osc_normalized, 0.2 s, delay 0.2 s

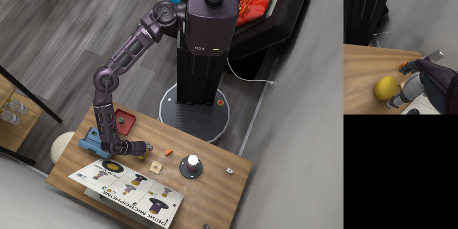R 460 -265 870, 1 -1 -100, -25 97 -1, 72, tips 13 -3 105, 20 81 105, 5 82 105, -8 34 55, -18 33 50. Base. Camera 751 -81 2092, -36 -4 -93, -7 100 -2

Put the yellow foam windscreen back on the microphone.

[-0.020, -0.005, -0.097, 0.005, 0.014, -0.014, -0.79, 0.000, 0.000, 0.000, 0.000, 0.000, 0.000, 0.000, 0.000, 0.000, 0.000, 0.000, 0.000, 0.000, 0.000, 0.000, 0.000, 0.000, 0.000]
